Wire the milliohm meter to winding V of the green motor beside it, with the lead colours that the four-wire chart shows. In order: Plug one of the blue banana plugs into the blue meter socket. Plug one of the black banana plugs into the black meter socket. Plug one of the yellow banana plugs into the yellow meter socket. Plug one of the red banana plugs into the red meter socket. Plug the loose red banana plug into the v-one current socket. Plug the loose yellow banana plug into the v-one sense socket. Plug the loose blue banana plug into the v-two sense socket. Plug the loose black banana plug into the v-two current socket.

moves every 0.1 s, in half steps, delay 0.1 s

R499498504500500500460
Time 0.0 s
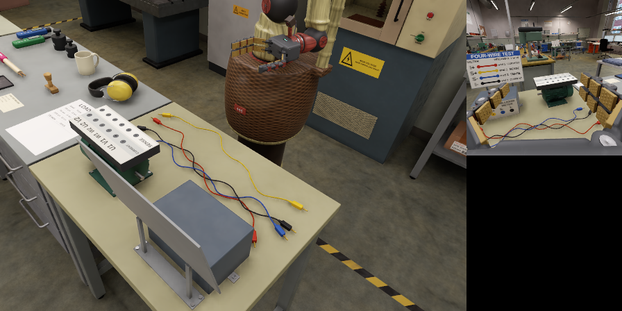C540 R516598481416507447447500585132e561493542

R504500493498500498460
R509504477497502493460
R517514456496504481500
R524526440493506466500
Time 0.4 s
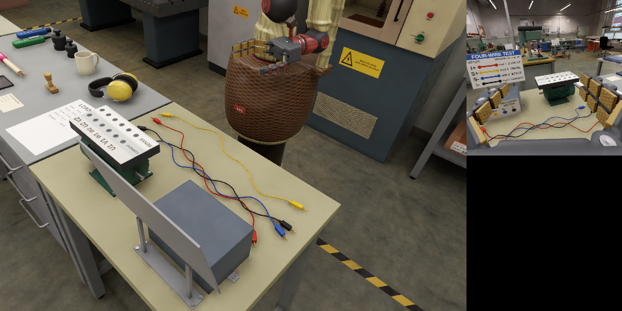C540 R517599477415509448448503585132e562493540

R531536427489510453460
R534544421489514445460
R537548416489516441460
R538550414490520439460
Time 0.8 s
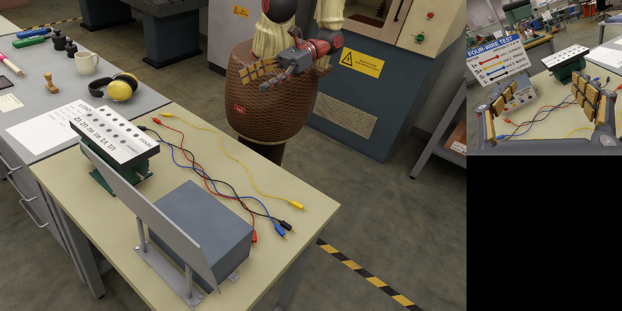C540 R523608461418533453460525588103e561492538

R538550414492522439460
R536552413492522439460
R536554413494524440460
R533554415496524440460
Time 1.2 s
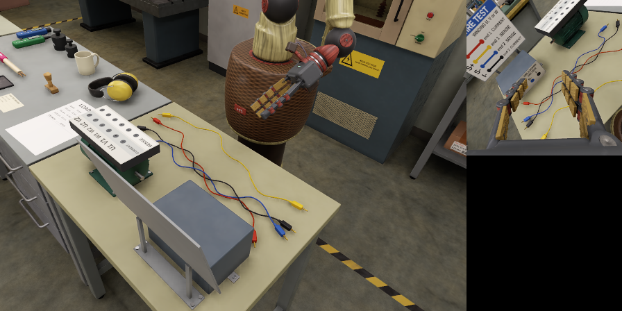C540 R531619442431563463490542590066e560492530

R534556413496526440464
R534556413495526442500
R534558413495526442500
R534560413497526444500
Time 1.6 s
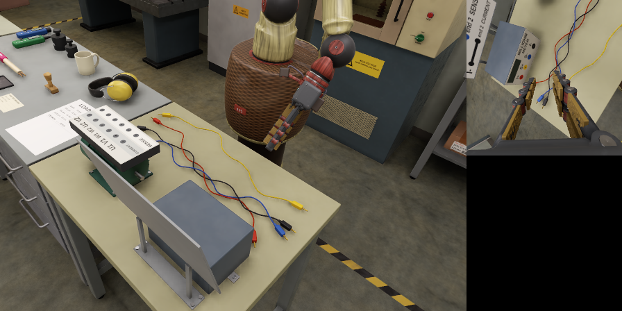C540 R538632423456585472525542587030e557495515

R534562413496528446500
R534564413495528446500
R534566413494528448500
R533568415494528450500
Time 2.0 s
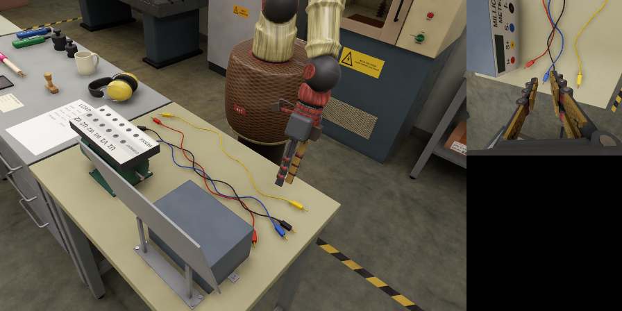C540 R544645404486596476556528578026e552503497

R532570421498526451500
R531570429499522453500
R523566445500516461500
R517560467497510473500
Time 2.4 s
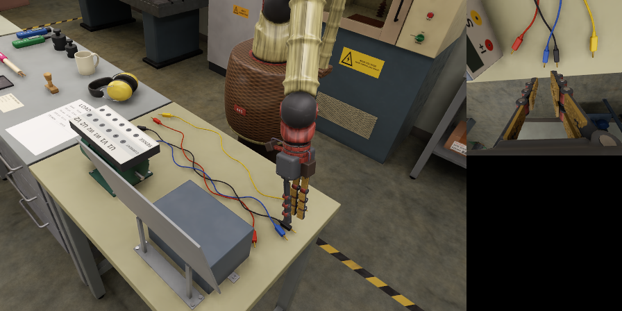C540 R551660387513596475575507566026e546517481

R511544488497504485500
R505524503
R503508507
R501502506
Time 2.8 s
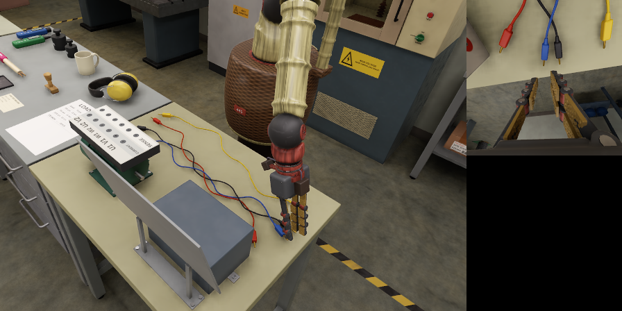C540 R552668383520594474577501563026e543527475

hold
hold
hold
R501496504
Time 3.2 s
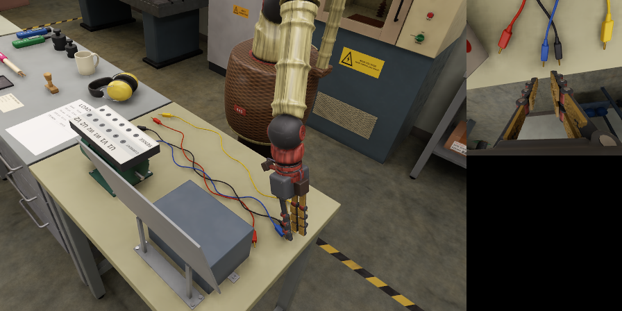C540 R552669383521594474577501564026e543528475

hold
R503492507
R500492508
R501492506
hold
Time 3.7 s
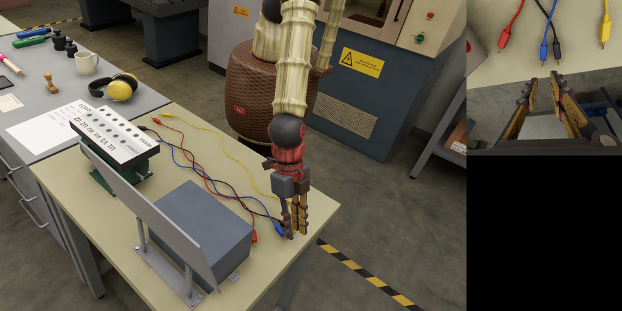C540 R552668384521594474577501564026e543527475

hold
hold
R496510501500510500500
R492522498500518500500
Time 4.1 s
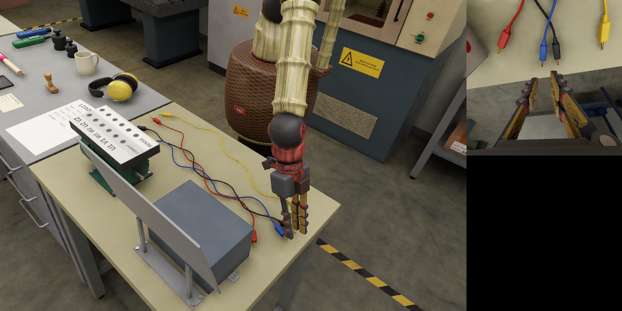C540 R552668384521594474577501563026e543527475

R494532499500514500500
R496530499500508500500
R500524502
R501516506
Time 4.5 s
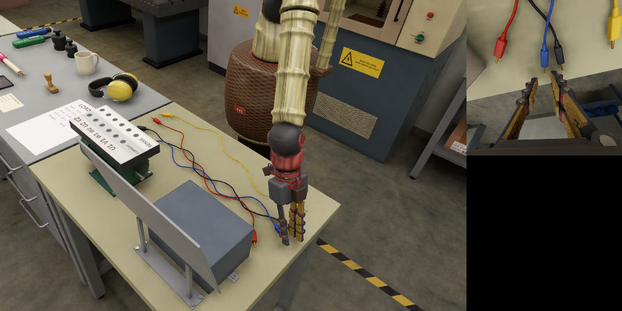C540 R551676383518594473583500556026e543531473

R508504510
R514498513
R510496510
hold
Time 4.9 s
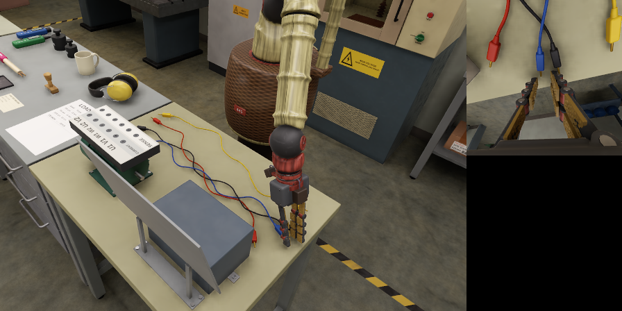C540 R553677384518594472583500556026e544532473

R492496500
R482496498
R475496511
R474496529
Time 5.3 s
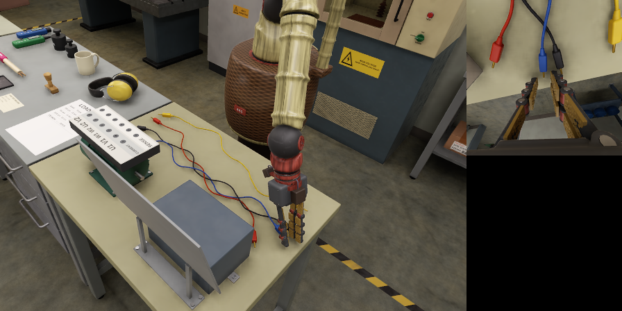C540 R551677384518594473583500556026e543532473

R473496544
R473496545
R478496536
R485498524500500500474
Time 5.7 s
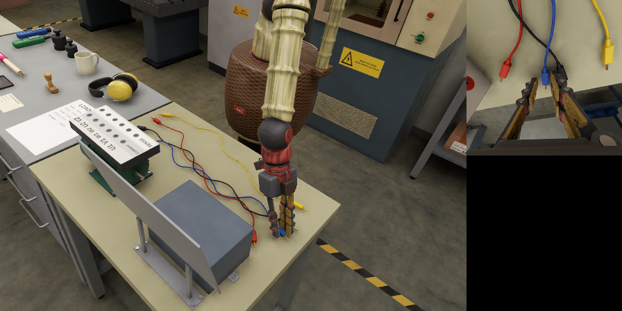C540 R545677392518594472583500556026e540530476

R494500511
R497504505
R499502504
hold
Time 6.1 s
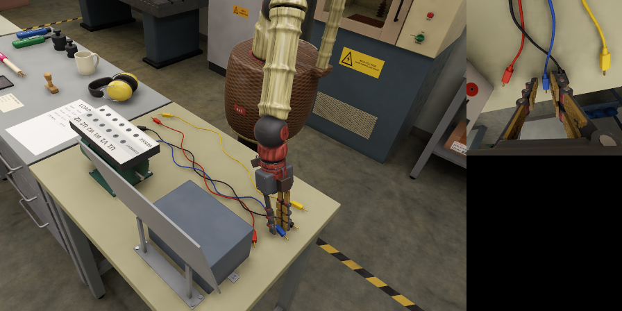C540 R544677394519594473583500556024e539529477

hold
hold
hold
hold
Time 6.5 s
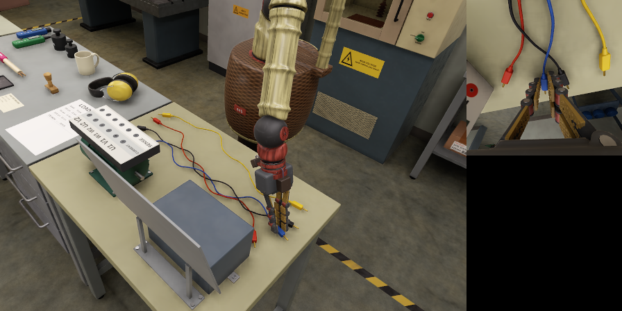C540 R544678394519594473583500556014e539529477

R499486504
R497470505500504500500
R488458510499514496500
R478460518500526492500
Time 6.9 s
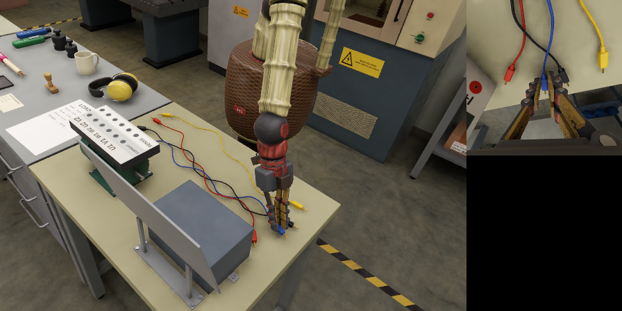C540 R543674394518594472584500554013e539527479

R466470526498538489500
R460480529498548487500
R456488534501554486500
R454490534501556486500
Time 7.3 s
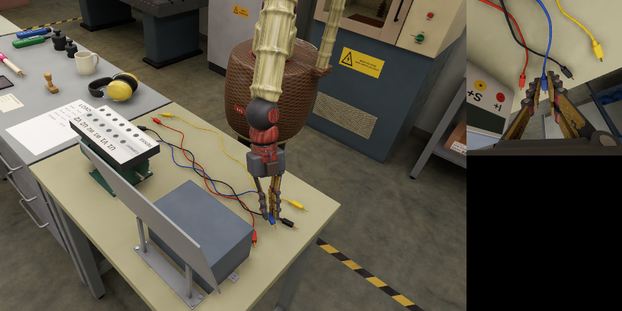C540 R536670399517592466596493527013e536522484

R454490534500556488500
R456490536500558488500
R454482536500558488500
R454478536500558488500
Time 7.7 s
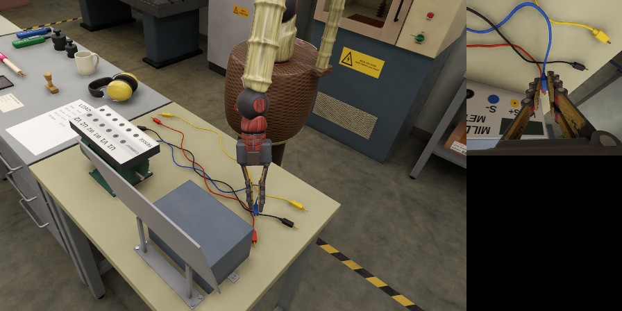C540 R527668405511591460598483487013e533519491

R453482531500556488500
R454496527500554488500
R453506521500550490500
R454512513502544492500
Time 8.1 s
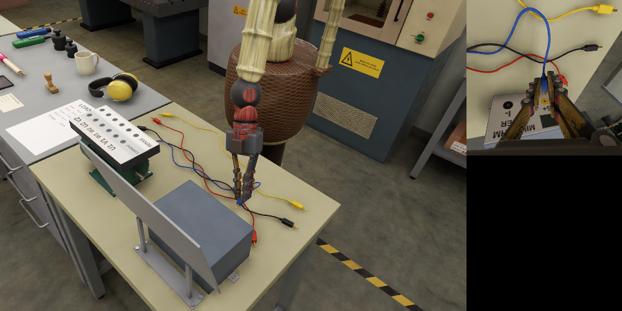C540 R519666410504591458585475454013e531515496

R460512498501530496500
R466512485500516498500
R475508483
R485502491
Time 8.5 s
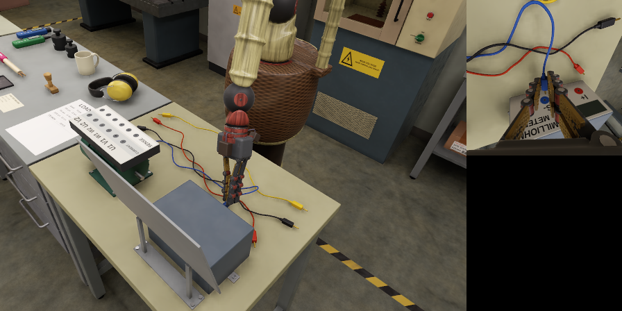C540 R509669409498591459571472435013e527517493

R494498499
hold
R501496504498502500500
hold
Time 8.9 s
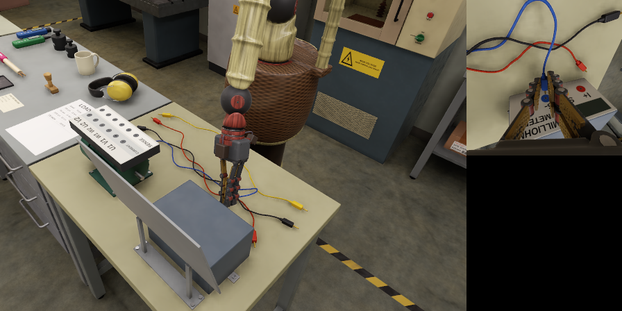C540 R508670408497591458571472435013e526518491

R500498502500500500500
hold
hold
R501496504
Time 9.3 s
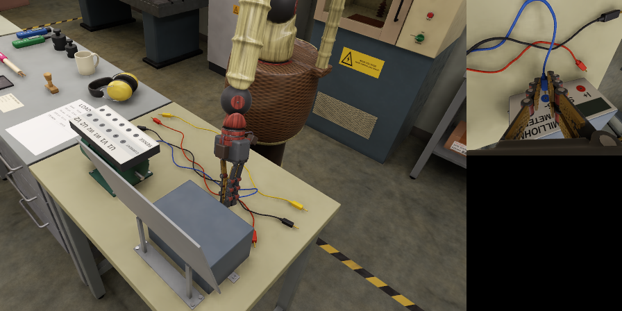C540 R508670408497591458571472435013e526518491

hold
R498496502
R495496497
R491498494
